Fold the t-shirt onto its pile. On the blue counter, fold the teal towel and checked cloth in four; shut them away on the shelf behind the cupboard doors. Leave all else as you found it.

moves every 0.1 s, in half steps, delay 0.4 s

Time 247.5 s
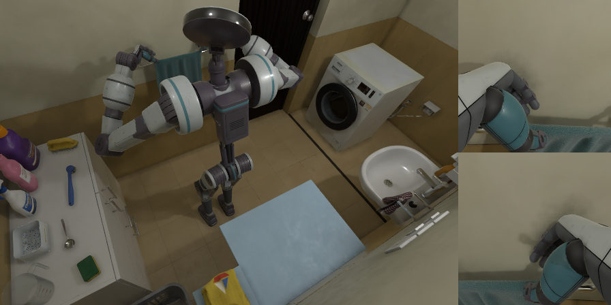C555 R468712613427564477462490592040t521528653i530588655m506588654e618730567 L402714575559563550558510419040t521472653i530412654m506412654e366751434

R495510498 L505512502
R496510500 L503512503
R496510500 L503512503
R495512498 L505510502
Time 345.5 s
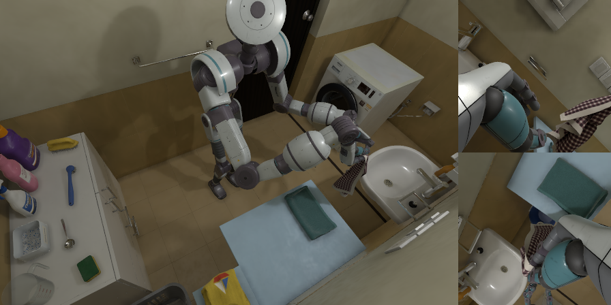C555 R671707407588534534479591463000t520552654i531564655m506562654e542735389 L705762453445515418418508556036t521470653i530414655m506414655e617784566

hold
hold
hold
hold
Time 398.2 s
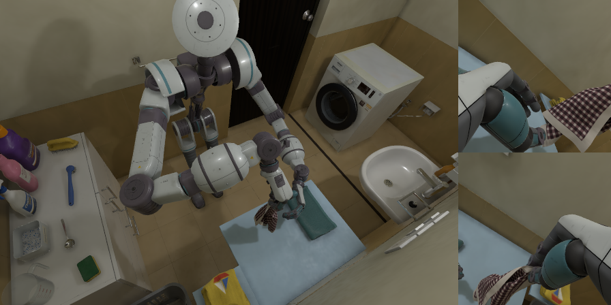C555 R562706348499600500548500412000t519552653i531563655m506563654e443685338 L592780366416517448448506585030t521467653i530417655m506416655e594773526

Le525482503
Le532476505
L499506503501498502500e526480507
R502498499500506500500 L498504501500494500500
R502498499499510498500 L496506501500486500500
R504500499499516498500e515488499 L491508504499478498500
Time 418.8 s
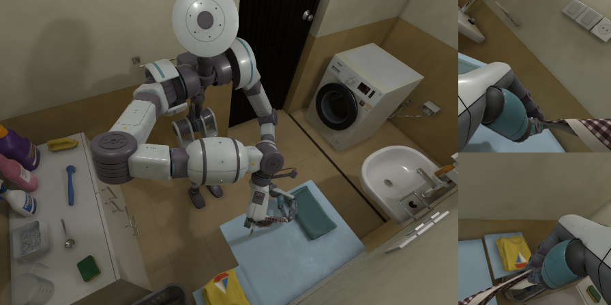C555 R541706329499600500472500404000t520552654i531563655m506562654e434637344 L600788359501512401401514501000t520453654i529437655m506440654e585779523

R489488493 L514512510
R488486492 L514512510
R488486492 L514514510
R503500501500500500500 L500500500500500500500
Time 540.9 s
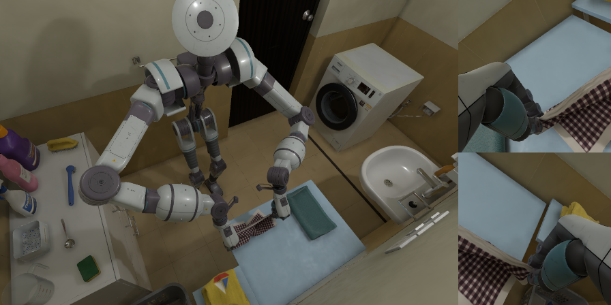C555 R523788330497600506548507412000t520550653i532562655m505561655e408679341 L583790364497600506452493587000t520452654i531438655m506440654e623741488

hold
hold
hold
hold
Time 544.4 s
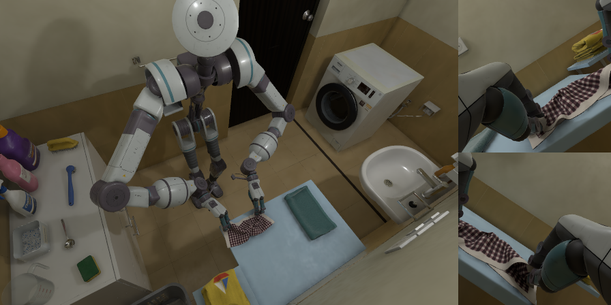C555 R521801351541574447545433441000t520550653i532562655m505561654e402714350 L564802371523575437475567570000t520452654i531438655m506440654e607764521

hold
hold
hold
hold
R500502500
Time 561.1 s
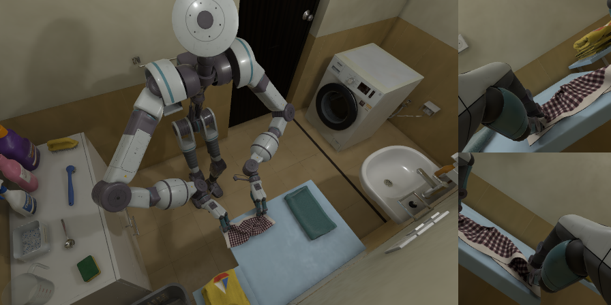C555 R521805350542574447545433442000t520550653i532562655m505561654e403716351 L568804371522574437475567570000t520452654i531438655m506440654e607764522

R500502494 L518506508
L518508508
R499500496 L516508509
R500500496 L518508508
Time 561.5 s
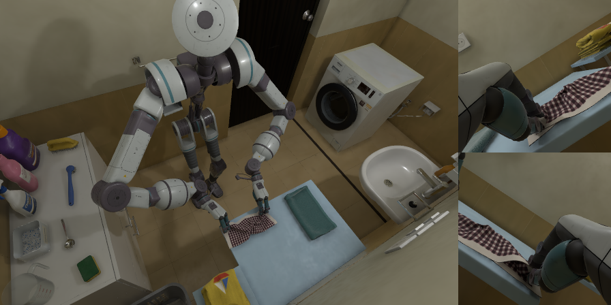C555 R521805349541574447545433442000t520550653i532562655m505561654e402716351 L571804372522574437475567570000t520452654i531438655m506440654e608762524

R500502496 L518508508
R500502496 L518508508
R500500496 L518508508
R500500496 L518508508
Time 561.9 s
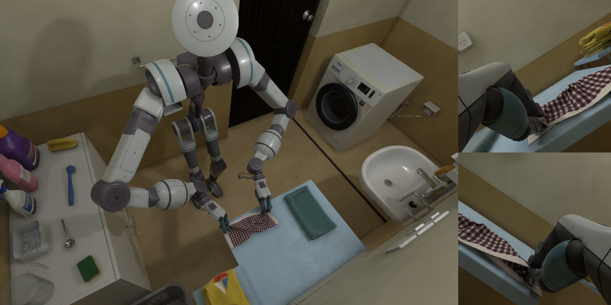C555 R521805348541574447545433442000t520550653i532562655m505561654e402716351 L574804374522574437475567570000t520452654i531438655m506440654e610761526

R500502496 L518508508
R500502496 L517508506
L515508505
L510508505
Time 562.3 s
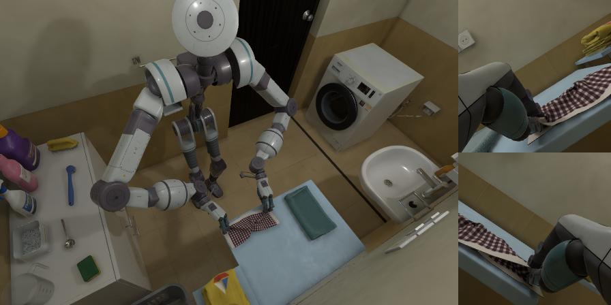C555 R521805348542574447545433442000t520550653i532562655m505561654e401716351 L577804375522574437475567570000t520452654i531438655m506440654e611759529

hold
hold
hold
hold
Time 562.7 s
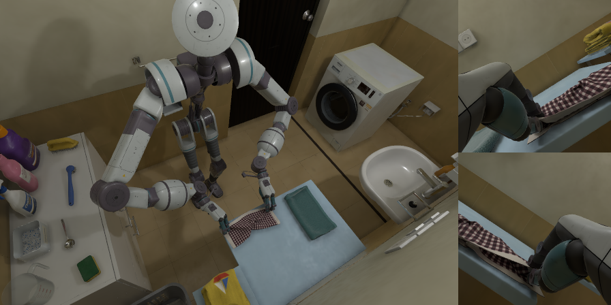C555 R521805347542574447545433442000t520550653i532562655m505561654e401715351 L580804377522574437475567570000t520452654i531438655m506440654e612758531

R501500497
hold
hold
hold
hold
hold
hold
hold
R500502500
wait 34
R502498499 L503506501
R500496500 L503502501
R498494501 L502502506
R494496502 L500500511
R491498505 L497500516
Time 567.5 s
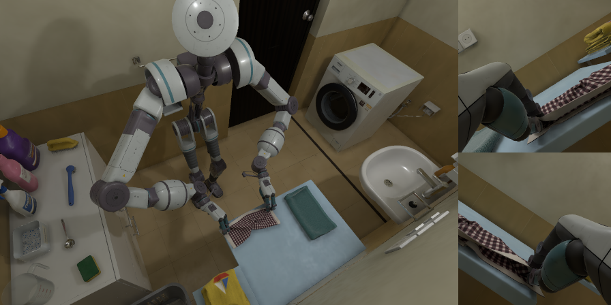C555 R521805347542574447545433442000t520550653i532562655m505561654e401715351 L580804377522574437475567570000t520452654i531438655m506440654e612758531

R491500505 L497498516
R495500504
R498500501
hold
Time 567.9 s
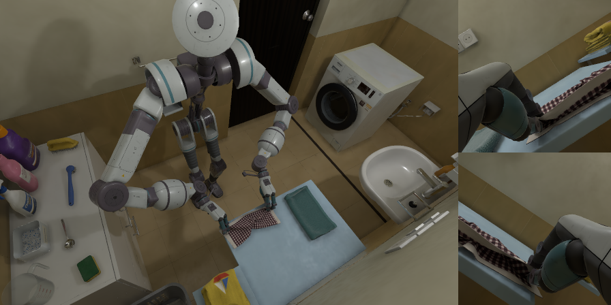C555 R520804347541574447545433442000t520550653i532562655m505561654e400715351 L580804378522574437475567570000t520452654i531438655m506440654e612757532

hold
hold
hold
R500498500 L501500502
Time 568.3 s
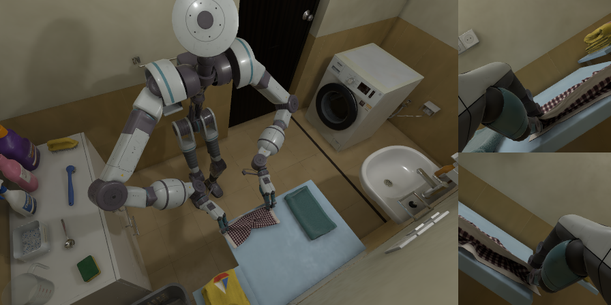C555 R519803348541574447545433442000t520550653i532562655m505561654e399715351 L580804380522574437475567570000t520452654i531438655m506440654e612757534

R500496500t504522491i497487494m501496496 L500498500t504478491i498513494m500503497
R500496500t502504497i498505500m500508499 L500496500t502495497i498498499m500491500
R498496501t502489499i499515500m500515500 L500496500t501510499i499488499m500482500
R500496500t502485501i500517500m500513500 L501496502t502514500i499483500m500482501
R501496502t502483501i500517499m500514501 L500496500t503516501i499482499m500486500
R499496503t500492501i500508500m500508501 L499496503t501508501i500490501
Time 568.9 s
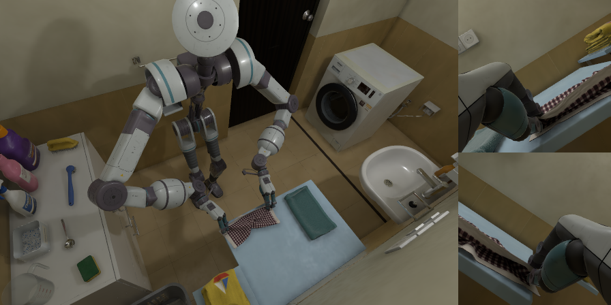C555 R519803348541574447545433442000t520550653i531562655m506561654e399715351 L580803380522574437475567570000t520452654i531438655m506440654e612757534

R496496506i500502500m500504500 L496496506t500502500i500497500m500498500
R491496510t500501500 L494496513
R489498515e496496500 L494496517498500501500t499500500
R486498520i500499500 L494496524i500501500
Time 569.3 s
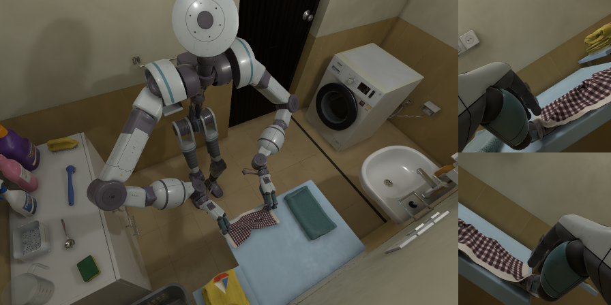C555 R519802348542574447545433442019t521538653i530579655m506576654e399714351 L580802380522574437475567570020t522463653i530422654m506421654e613756534

R485496523502500499500 L491498527e506490517
R483496522503498501500 L491494527503500501500t500499500e510486515
R481492518503496501500e467498515 L493492526504502500500
R482486513503492503500e452492520 L495484526507502502500
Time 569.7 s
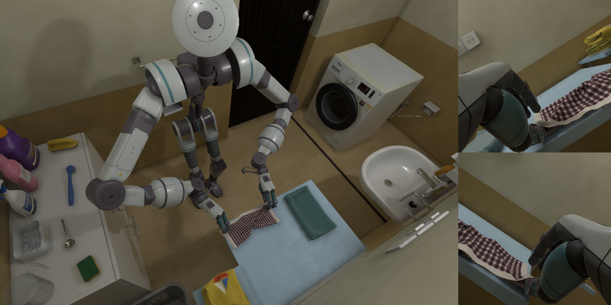C555 R517801350541574447545433442025t521535653i530581655m506580654e397714352 L579801382522574437475567570025t522465653i530419654m506419654e613756536

R478482510504488505500e445478519 L495480527510502503500
R479476506504484505500e447460514 L497472525512502504500
R480474503507482506500 L500470523514504503500
R479474501508480505500 L502468523514504503500
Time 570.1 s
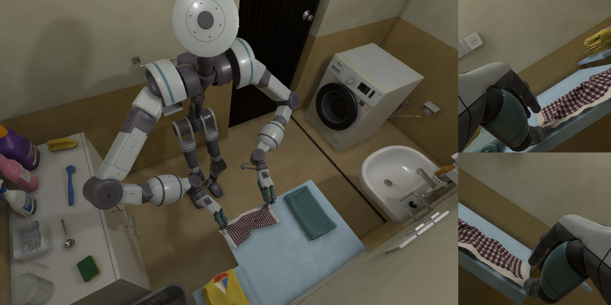C555 R514800354542575448546433442024t521536653i530580655m506580654e394713353 L578800388521575437475566570024t521464653i530420654m506419654e614753539

R478474504508480505500e436456524 L501470525515504505500
R477472502507480506500e431462533 L499468526515502505500
R480474503507482506500e439466532 L500470523514502503500
R487482501503488503500 L499480513510502503500
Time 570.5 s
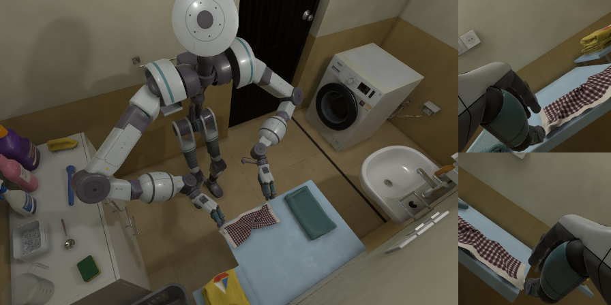C555 R510795356544578455555437445024t521536653i530580655m506580654e383707356 L577795393519580443475560576024t521464653i530420654m506419654e619747542

R496494500503494501500
hold
hold
L500498500
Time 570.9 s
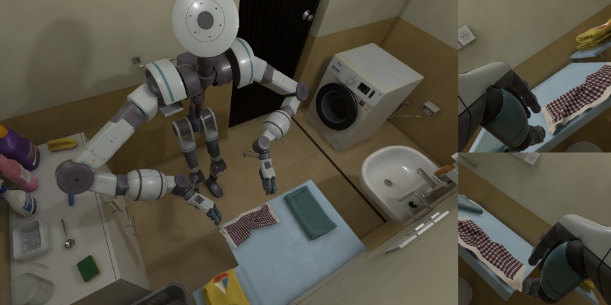C555 R506790357546582464565442450024t521536653i530580655m506580654e370699362 L576789398515586451475552582024t521464653i530420654m506419654e624739543

hold
hold
L500498500
hold
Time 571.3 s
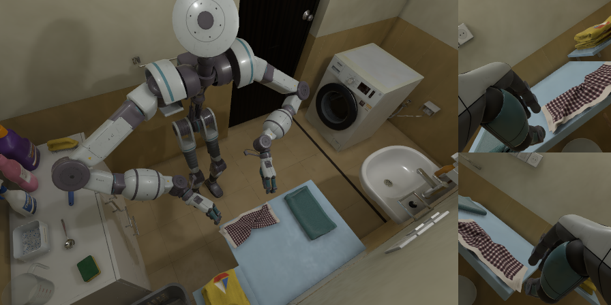C555 R505789357546582467566443452024t521536653i530580655m506580654e368697363 L577788399514587452475550583024t521464653i530420654m506419654e625738543

hold
hold
R496504491500494506500t500498500i500502500m500502500
R495510481501488515500t500494500i500506500m500506500
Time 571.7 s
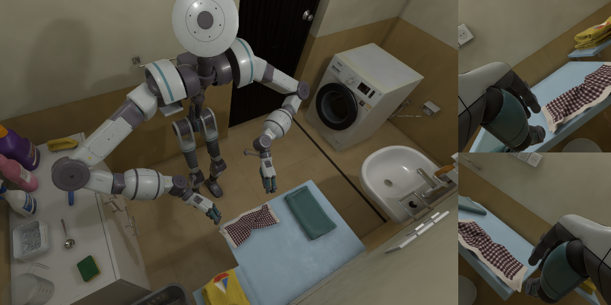C555 R505789357546582467566443452024t521536653i530580655m506580654e368697363 L576788399514587452475550583024t521464653i530420654m506419654e625738543

R493512475502484516500t500491500i500509500m500509500
R493512475504482516500t500489500i500511500m500511500
R490512474503480514500t500488500i500511500m500511500
R491510476505480513500t500490500i500510500m500510500
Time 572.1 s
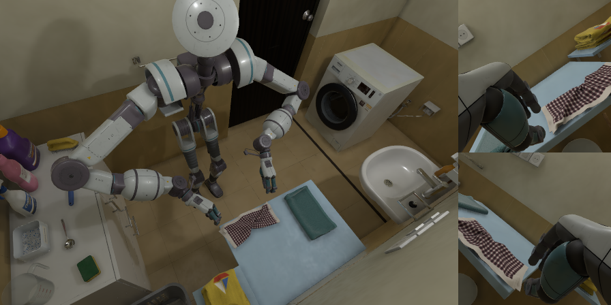C555 R505790356545583468569445453026t521535653i530581655m506581654e368697363 L576788399514587452475550583024t521464653i530420654m506419654e625738543

R491512476504482511500
R491512476504482511500
R490512474504480509500
R493510475505480507500
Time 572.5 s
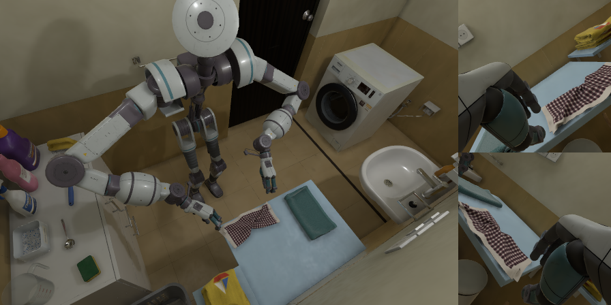C555 R503793351539588474580454463051t521522653i530594655m505594654e366692364 L576788399514587452475550583024t521464653i530420654m506419654e625738543

R493512477507480506500
R493514477506480504500
R497512482505484502500
R499510487504488500500
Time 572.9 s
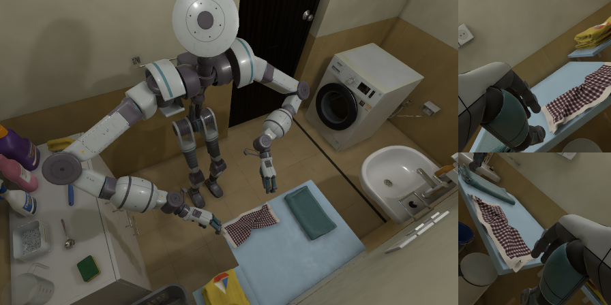C555 R501795346536592482588460473060t521518653i530598655m505599654e365689364 L576788399514587452475550583024t521464653i530420654m506419654e625738543

R503506492502490499500
R502508493502492499500
R501508491503492501500
R501508491503492501500
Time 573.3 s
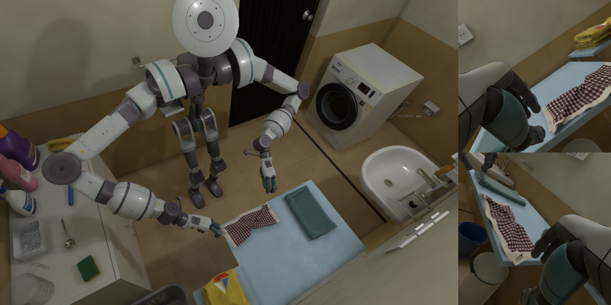C555 R500798343535593490592464483060t521518653i530598655m505599654e364691364 L576788399514587452475550583024t521464653i530420654m506419654e625738543

R501506491502492499500
R499510492504492499500
R499508492504492499500
R501508491504492499500
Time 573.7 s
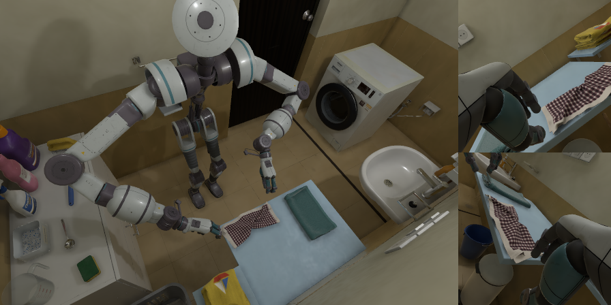C555 R500799341535593494593464489060t521518653i530598655m505599654e363696367 L576788399514587452475550583024t521464653i530420654m506419654e625738543

R503512486503488497500
R502518482504484494500e508556516
R501522480507482491500e512562515
R501520480509484490500e517556511
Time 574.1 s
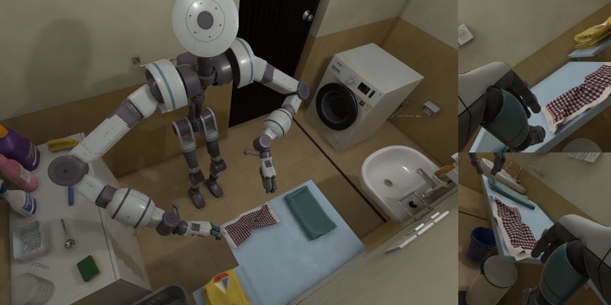C555 R500801340536593498593464493060t521518653i530598655m505599654e362703370 L576788399514587452475550583024t521464653i530420654m506419654e625738543

R501522480508484488500e521552505 L500502500
R503516480505486485500
R504520483506486483500
R506514487506486483500
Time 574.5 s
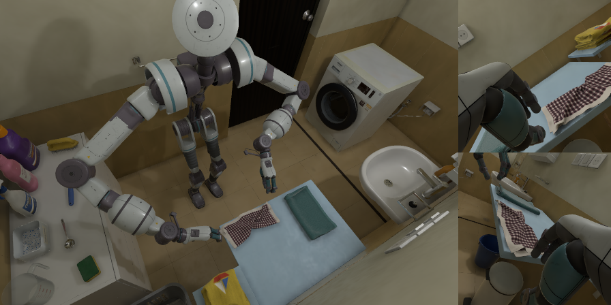C555 R501804336541591506591459502060t521518653i530598655m505599654e363713372 L576788399514587452475550583024t521464653i530420654m506419654e625737543

R507512491507488480500
R510512492506488476500
R511514494505490474500
R511512494505492473500
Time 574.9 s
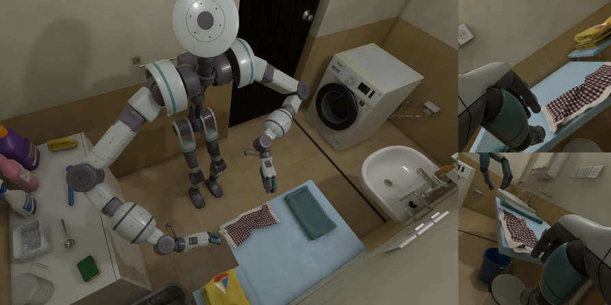C555 R502807333550585515585449509060t521518653i530598655m505599654e368724374 L576788399514587452475550583024t521464653i530420654m506419654e625738543

R509512495504494471500
R509512496506494470500
R511512496503496469500
R511512496502498467500
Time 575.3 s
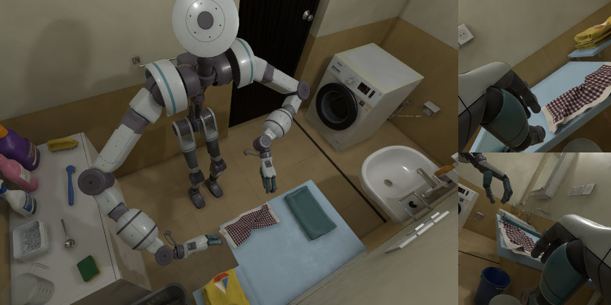C555 R504809332562575523574434513060t521518653i530598655m505599654e374734375 L576788399514587452475550583024t521464653i530420654m506419654e625738543

R511514496502502465500
R511512496500504466500
R508510499500502478500
R503504501501500491500
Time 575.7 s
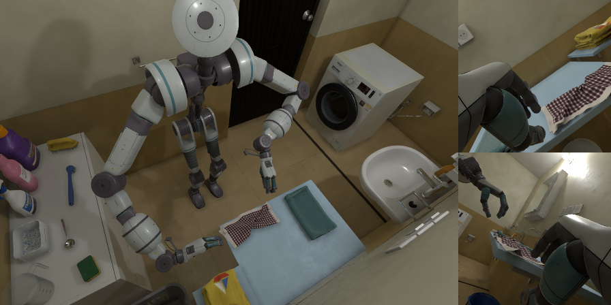C555 R506810331576559527557419514060t521518653i530598655m505599654e382746378 L576788399514587452475550583024t521464653i530420654m506419654e625738543

hold
hold
R506498504499500503500
R511496507498500505500
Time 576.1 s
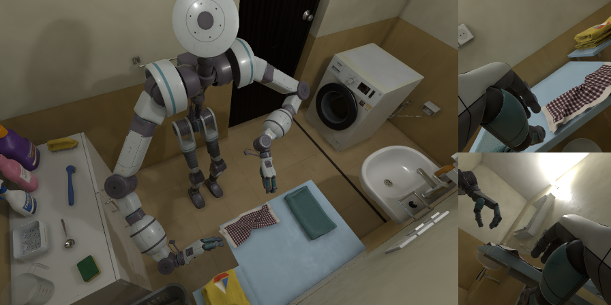C555 R508812330587542526540409512060t521518653i530598655m505599654e392756382 L577788399514587452475550583024t521464653i530420654m506419654e625738543

R518492508498498507500
R521490511498496507500
R525486514497496508500
R527488515497498510500
R527490515498498507500
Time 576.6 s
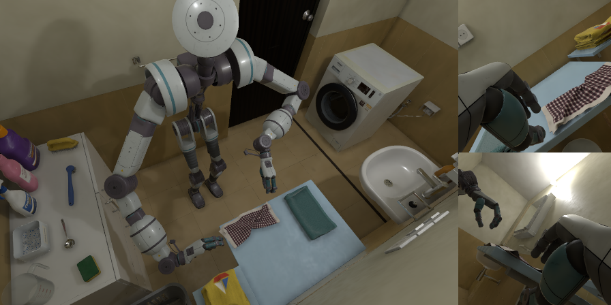C555 R509811331586543526542410513060t521518653i530598655m505599654e391756382 L576788399514587452475550583024t521464653i530420654m506419654e625738543

R530494517
R530498517
R530498517
R527500515
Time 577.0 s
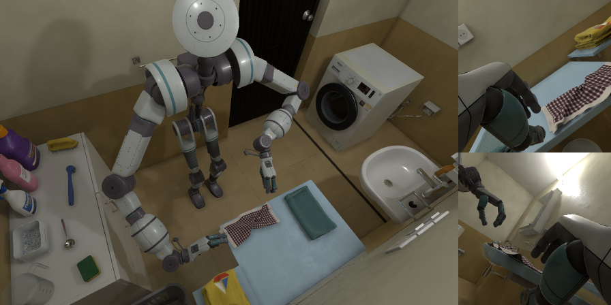C555 R514809333583549527547413515060t521518653i530598655m505599654e390754381 L576788399514587452475550583024t521464653i530420654m506419654e625738543

R525500514
R521500511
R515500507
hold
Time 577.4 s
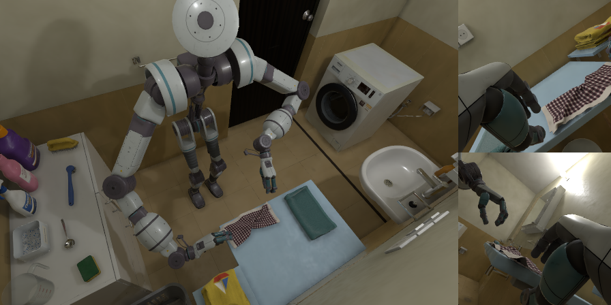C555 R520809337582550528548414516060t521518653i530598655m505599654e391754381 L576788399514587452475550583024t521464653i530420654m506419654e625738543

hold
hold
hold
R500502500
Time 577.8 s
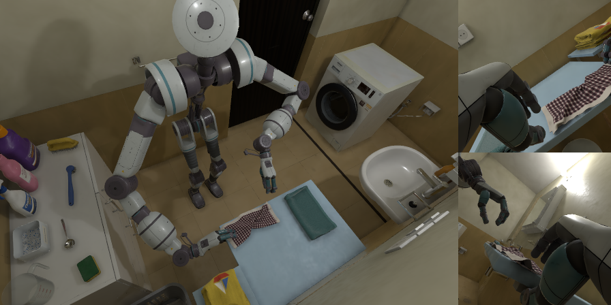C555 R524809339582550528548414516060t521518653i530598655m505599654e393755381 L576788399514587452475550583024t521464653i530420654m506419654e625738543

R500504500
R501506502
R500508500
R500508500
R500508500
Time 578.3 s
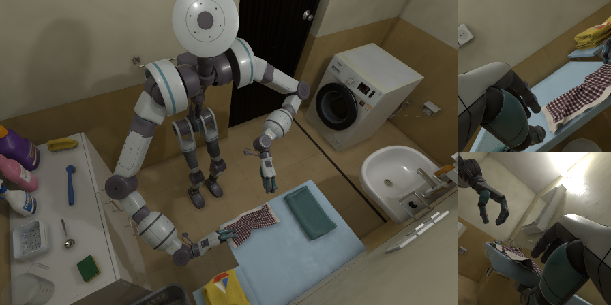C555 R524809340582550528548413516060t521518653i530598655m505599654e393756381 L576788399514587452475550583024t521464653i530420654m506419654e625738543

R500506500
R500508500
R500508500
R500508500500498500500
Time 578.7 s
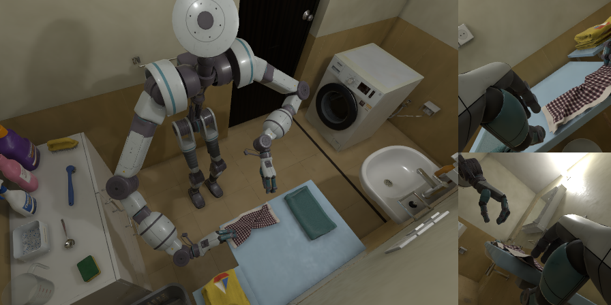C555 R524810340582550528548413516060t521518653i530598655m505599654e394756381 L576788399514587452475550583024t521464653i530420654m506419654e625738543

R500508500
R500508500
R498508501
R498506501
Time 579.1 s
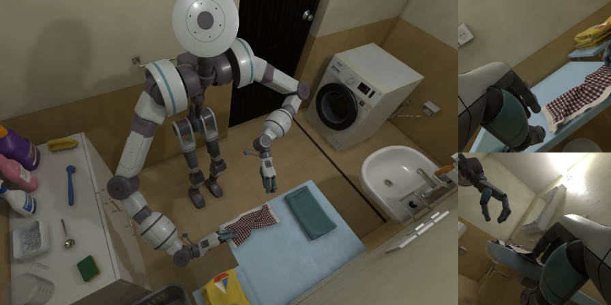C555 R524812340582550528547413516060t521518653i530598655m505599654e395757381 L576788399514587452475550583024t521464653i530420654m506419654e625738543

R500504500
R500504500
hold
hold
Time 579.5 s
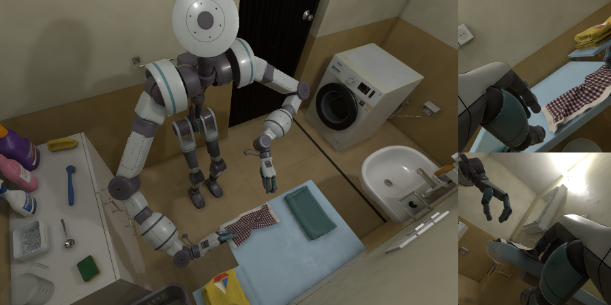C555 R524813340582550528547413516060t521518653i530598655m505599654e396757381 L576788399514587452475550583024t521464653i530420654m506419654e625738543

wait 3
R500502500
R500504500
R500506500
hold
R500500500i500499500m500499501
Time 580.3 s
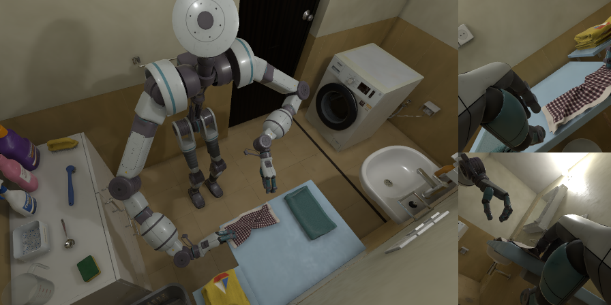C555 R524814340582550528547413516060t521518653i530598655m505599654e396758381 L576788399514587452475550583024t521464653i530420654m506419654e625738543

hold
Ri499498500
Rm501498500
hold
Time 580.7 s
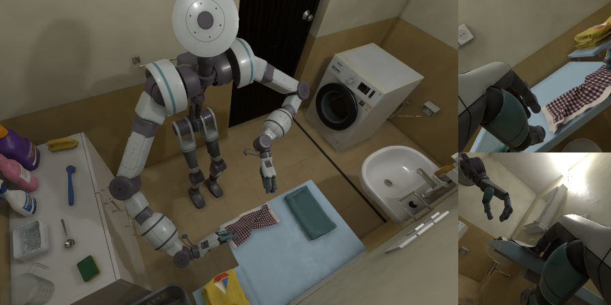C555 R524815340582550528547413516061t521518653i530600655m505600654e397758381 L576788399514587452475550583024t521464653i530420654m506419654e625738543

Ri500498500
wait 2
R500504500498502501500m500498499
R497504499
R492504497
R489502493i500497500
R488502492m499497500
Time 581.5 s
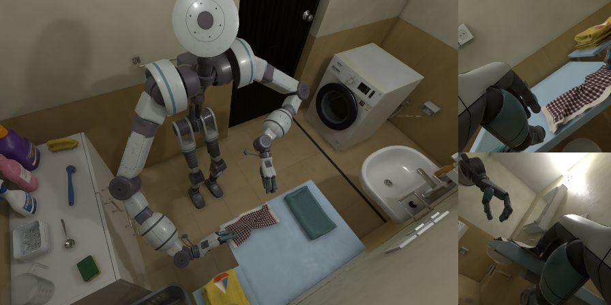C555 R524814340582550528547413516061t521517653i530598655m506599655e396758381 L576788399514587452475550583024t521464653i530420654m506419654e625738543

R486502492
R486502492i500496500
R486502492
R488502492
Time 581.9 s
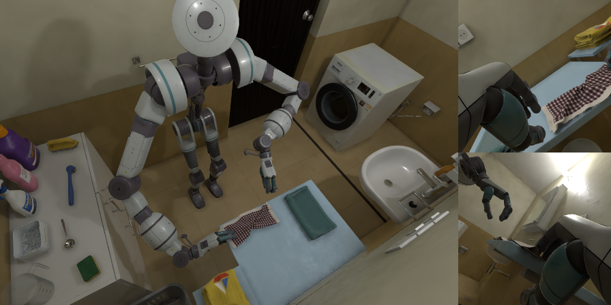C555 R523814339582550527547413516061t521517653i530599655m506599654e396758382 L576788399514587452475550583024t521464653i530420654m506419654e625738543

R486502490m500497499
R486502490i500496499
R486502490m501497499
R488502492i501496499
